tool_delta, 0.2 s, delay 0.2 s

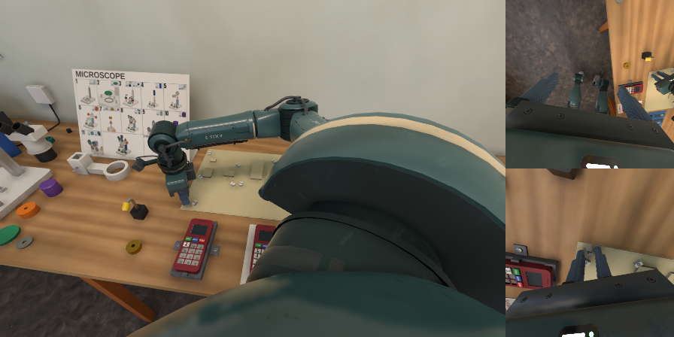R -197 478 389, 0 100 0, -29 0 96, 19. L -423 166 77, 0 100 0, 55 0 84, 110. Base. Head -57 43. Camera 1286, 0 68 73, 100 0 0

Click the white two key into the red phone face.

R499500507500500500488 B500500500 E500500
